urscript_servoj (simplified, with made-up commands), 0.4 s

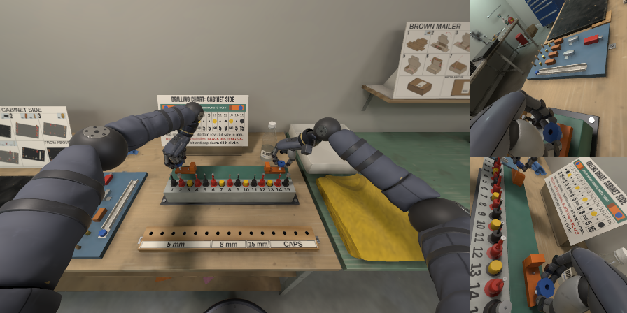R joints 62 44 -54 88 79 -68 -18, 609 -196 125, 0 -1 -100, 62 78 0, 24, tips 16 27 124, 24 66 125, 6 66 125, -10 43 56, -22 42 51. L joints 93 13 -110 44 95 -115 161, 611 234 126, 0 0 -100, 69 -73 0, 23, tips 15 -25 124, 24 -63 126, 6 -63 125, -10 -43 56, -22 -42 51. Torso joints 662. Base. Camera 135 -1 581, 75 0 -66, -1 -100 0
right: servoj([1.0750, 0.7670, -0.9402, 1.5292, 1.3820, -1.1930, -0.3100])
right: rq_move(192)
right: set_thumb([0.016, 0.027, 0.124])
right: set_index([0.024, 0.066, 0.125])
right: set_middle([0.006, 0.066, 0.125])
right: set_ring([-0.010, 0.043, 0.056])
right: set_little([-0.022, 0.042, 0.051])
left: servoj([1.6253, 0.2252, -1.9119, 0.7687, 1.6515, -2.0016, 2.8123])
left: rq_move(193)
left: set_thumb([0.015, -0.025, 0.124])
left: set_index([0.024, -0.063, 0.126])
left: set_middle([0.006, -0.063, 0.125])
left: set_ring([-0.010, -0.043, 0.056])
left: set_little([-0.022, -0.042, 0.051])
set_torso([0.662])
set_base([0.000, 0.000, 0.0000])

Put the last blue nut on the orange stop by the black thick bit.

right: servoj([1.0639, 0.7672, -0.9417, 1.5236, 1.3796, -1.1818, -0.3191])
right: rq_move(232)
right: set_thumb([0.017, 0.044, 0.119])
right: set_index([0.022, 0.057, 0.123])
right: set_middle([0.006, 0.057, 0.122])
left: servoj([1.6366, 0.2122, -1.9830, 0.7604, 1.7091, -1.9649, 2.8066])
left: rq_move(231)
left: set_thumb([0.017, -0.043, 0.119])
left: set_index([0.022, -0.054, 0.123])
left: set_middle([0.006, -0.055, 0.122])
left: set_ring([-0.010, -0.044, 0.055])
set_torso([0.663])
set_base([0.000, 0.000, -0.0001])
